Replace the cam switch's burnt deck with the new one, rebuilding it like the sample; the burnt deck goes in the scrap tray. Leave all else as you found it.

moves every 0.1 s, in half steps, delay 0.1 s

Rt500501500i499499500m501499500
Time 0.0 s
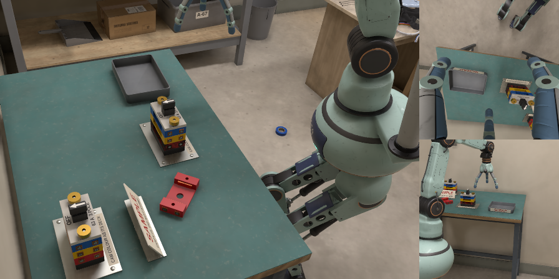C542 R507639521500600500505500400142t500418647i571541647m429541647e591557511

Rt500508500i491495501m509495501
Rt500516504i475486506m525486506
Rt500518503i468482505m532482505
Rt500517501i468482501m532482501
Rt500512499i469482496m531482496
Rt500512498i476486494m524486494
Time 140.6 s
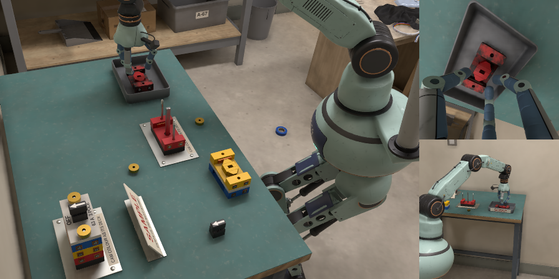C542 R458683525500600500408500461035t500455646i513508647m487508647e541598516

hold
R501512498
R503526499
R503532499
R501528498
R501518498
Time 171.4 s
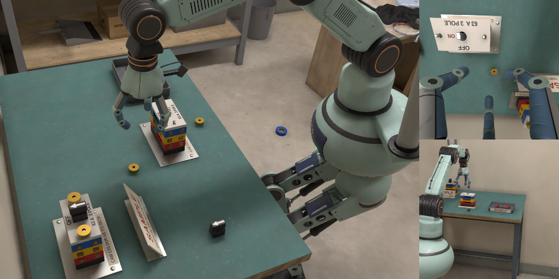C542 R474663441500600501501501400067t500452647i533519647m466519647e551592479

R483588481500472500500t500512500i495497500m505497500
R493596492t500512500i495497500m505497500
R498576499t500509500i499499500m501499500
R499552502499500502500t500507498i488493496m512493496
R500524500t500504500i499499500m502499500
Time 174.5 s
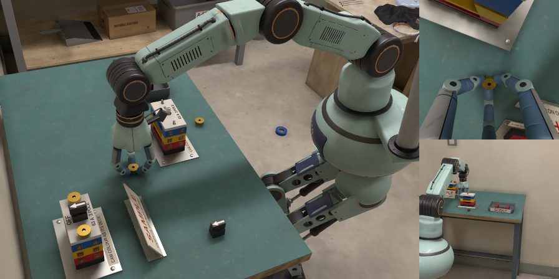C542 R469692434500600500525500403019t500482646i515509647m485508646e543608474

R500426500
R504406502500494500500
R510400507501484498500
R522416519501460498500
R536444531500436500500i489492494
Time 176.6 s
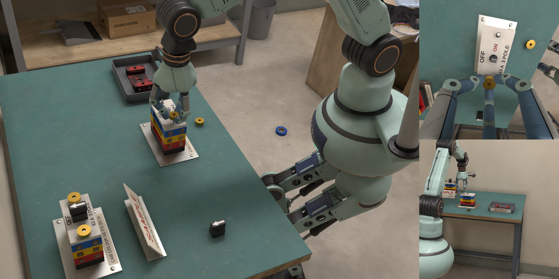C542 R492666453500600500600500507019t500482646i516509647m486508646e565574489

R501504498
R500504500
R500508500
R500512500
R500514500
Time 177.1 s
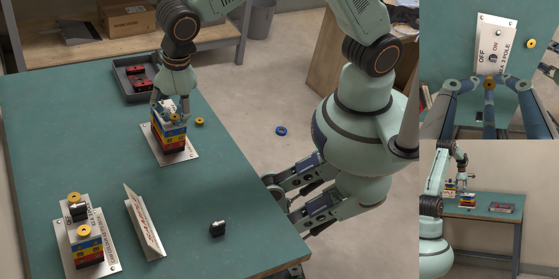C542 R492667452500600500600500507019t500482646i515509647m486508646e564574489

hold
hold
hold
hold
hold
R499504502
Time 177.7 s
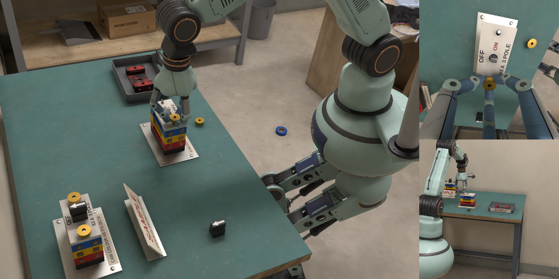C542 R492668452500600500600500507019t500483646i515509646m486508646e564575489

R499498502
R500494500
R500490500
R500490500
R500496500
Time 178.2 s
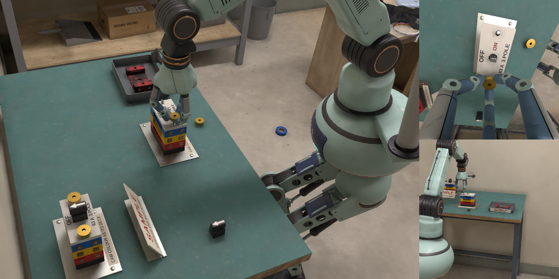C542 R492666453501600500600499507019t500482646i516509647m486509646e564574489

hold
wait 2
R500502500499500497500
R499506502497500496500
R499510502i487493494m510494495
R500510500
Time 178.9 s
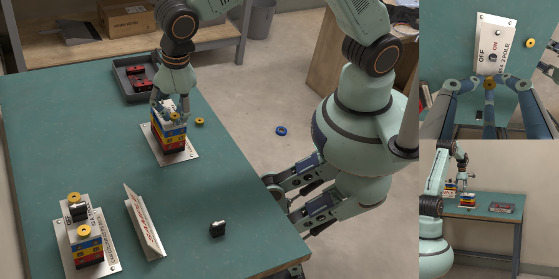C542 R492667452502600499600498507019t500482646i516509647m486509646e564575489

R500510500
R500510500
hold
hold
R501502498
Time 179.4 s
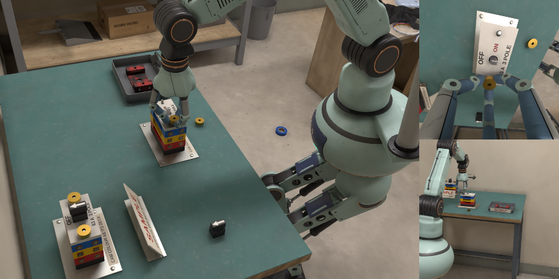C542 R492669453502600499600498507019t500482646i516509647m486507646e563575489

Ri487493493m510496495
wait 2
R500502500500548500500
R500502500501596498500
R501502498504614497500
R501502498504614497500
R503502499503614499500
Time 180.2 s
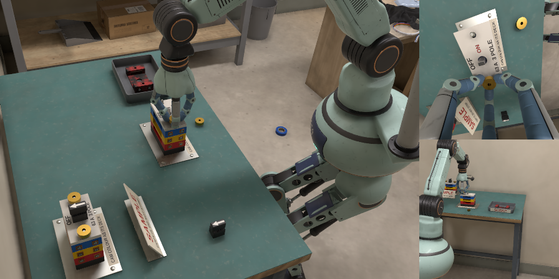C542 R492669453502600498588497453019t500482646i516508647m486508646e563575489

R503502499503618499500t501509496m509497496
R503502499504616497500
R503502499502616496500
R503502499502616496500
R504502497504616497500
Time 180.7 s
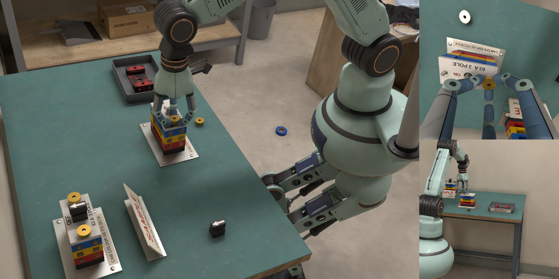C542 R492669453502600498500498400019t500482647i516508646m486508646e563575489

R504502497504614497500
R504502497504616497500
R502502496501616498500
R502502496501616498500
R502502496504616497500
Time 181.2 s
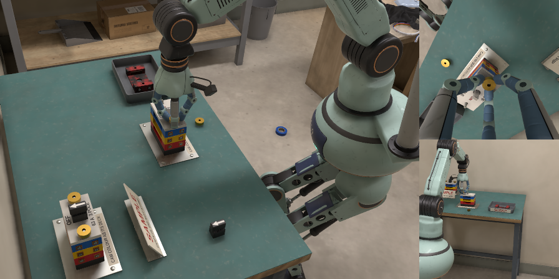C542 R492669453502600498408501462019t500482646i515509646m485508646e563575489

R503502495504616497500
R502502496503616499500
R502502496501616498500
R500502496501614498500
R500502496504616497500
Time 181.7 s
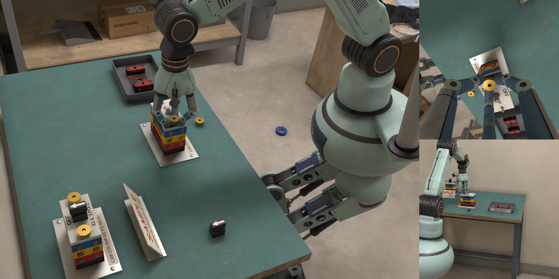C542 R492669453502600498417503555019t500483646i515510646m485509646e563575489

R500502496504616497500
R499502497503616499500
R499502497503616499500
R501502498503616499500
R501502498503614499500
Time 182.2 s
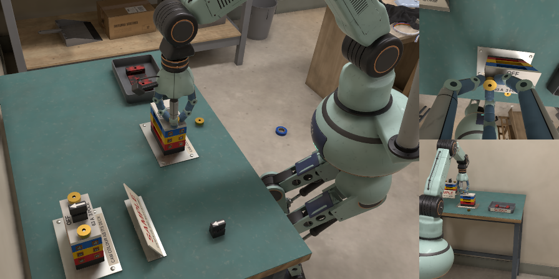C542 R492669453502600499509501600019t500484646i516510647m485509646e563575489

R501502498503608499500
R501502498501568498500
R500502500500524500500
R500502500500504500500t501507497i485494493m509495496
hold
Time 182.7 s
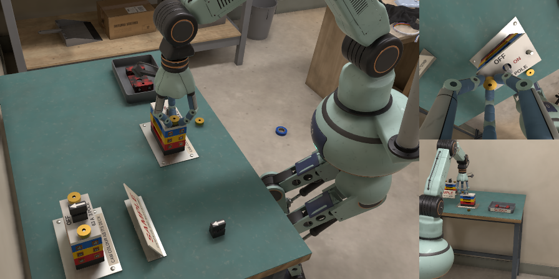C542 R492669453502600498574500568019t500483646i516509647m486509646e563575489

Rt501505498i489495495m507496497
Rt500502499i496498498m502499499
Rt500499500i501500500m499501500
Rt500497500i503501500m498502500
Rt500496500i504502500m496502500
Rm497502500
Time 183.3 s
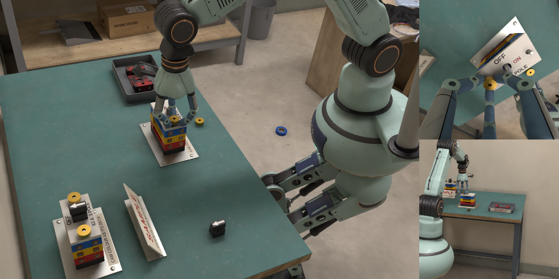C542 R492669453502600498574500568023t500481646i518510647m484510646e563575489

hold
hold
R500500500500492500500i503501501
R500500500499452502500
R498500499497408501500
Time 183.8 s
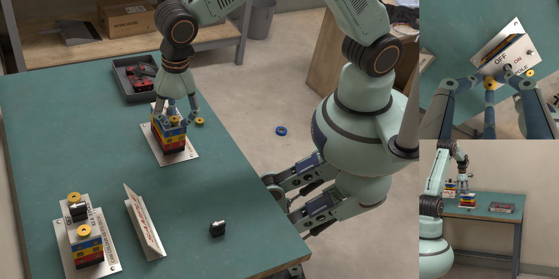C542 R492669452502600499569500573028t500478646i519512647m482512646e563575489

R497502501497386501500
R499502502497382501500i503500500
R500502500496382500500i501500500m499500500
R501502498496384500500i501500500
R500500500496384503500
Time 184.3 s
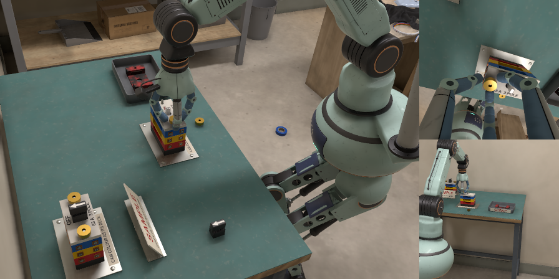C542 R492669453502600498472502596029t500478646i521512646m481512646e563575489

R500500500496382503500
R500500500497382501500
R500500500497382501500i499500500
R500500500497382501500
R500500500497382501500t500499500
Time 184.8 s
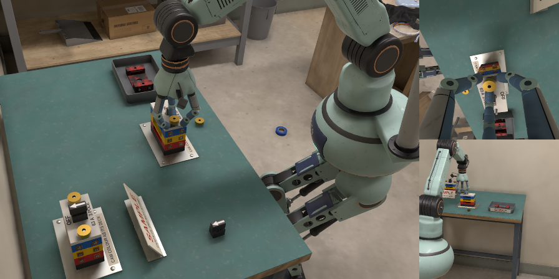C542 R492669453502600498402502518029t500478646i521512647m481510646e563575489

R498502499497382501500m500502500
R498500499496384500500
R500500500495382502500m499500500
R500500500496384503500t500499500
R500500500496384503500
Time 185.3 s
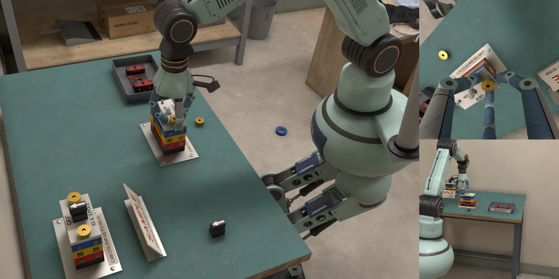C542 R492670453502600498439500421030t500477646i521512647m481512646e563575489

R500500500497382501500
R500500500497382501500
R500500500496384503500
R500500500496382503500
R500498500498382504500
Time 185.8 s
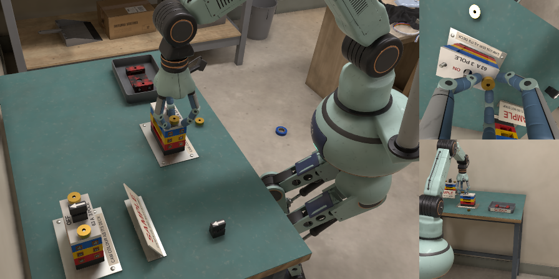C542 R492669453502600498542497409031t500476646i521512647m480512646e563575489

R500500500496382503500
R500500500497382501500
R500500500497382501500
R500500500496390503500
R500500500499432502500
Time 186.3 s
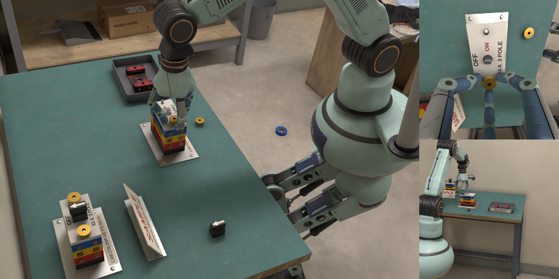C542 R492669452503600498600497495031t500476646i521512647m480512646e563575489

R502500501500474500500
hold
hold
Rt500504500i496498500m503498500
hold
Rt500504500i496498500m503498500
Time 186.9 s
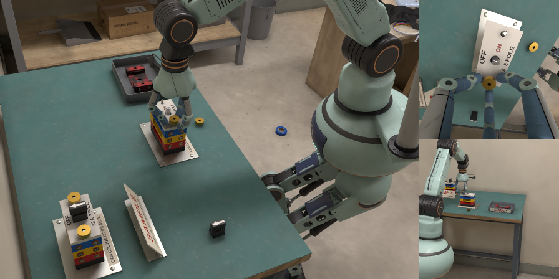C542 R492669453503600498599498516030t500477646i520511647m481511646e563575489

Rt500504500i496497500m504498500
Rt500504500i498499500
Rt500499500i500500499m504498500
Ri500500499m504498500
R500500500t500504499i495497498m503498499
Rt500508497i490494496m507496496
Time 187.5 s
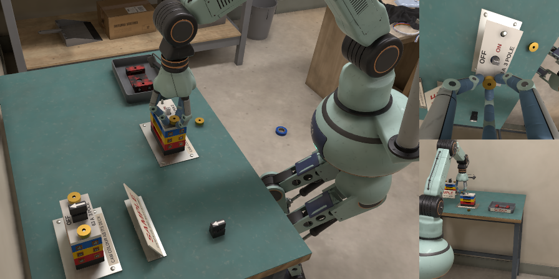C542 R492669453503600498599498516022t500480647i517510647m486508647e563575489

Ri491495497m506497497
R500500500500508500500t500507497i491495496m507496496
R500500500502548501500
R500500500503592499500
R500500500503614499500i491494496m507495496
R500500500504618497500t500508497i489494495m508495496
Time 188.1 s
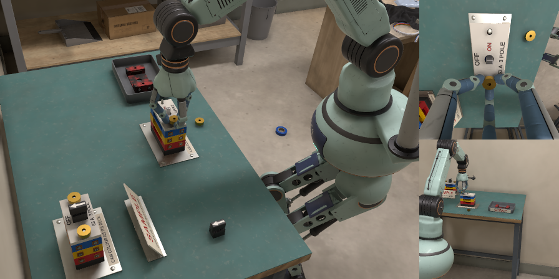C542 R492669452502600498598498481019t500482646i516509647m486508646e563575489

R502500501504618497500t500509497m509494495
R502500501503618499500t500510496i488494495
R502500501503620499500m510495495
R503500499504618497500
R503500499502618496500
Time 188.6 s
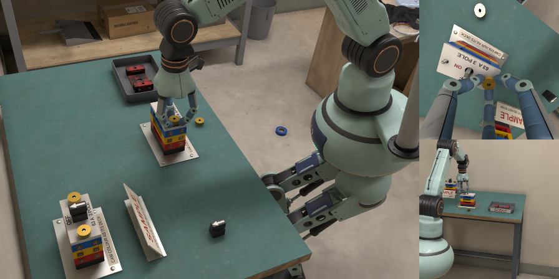C542 R492669453502600498517498402019t500482647i514509647m486508646e563575489

R503500499502618496500
R503500499504620497500
R504500497504618497500i491493495
R504500497503618499500
R504500497503620499500
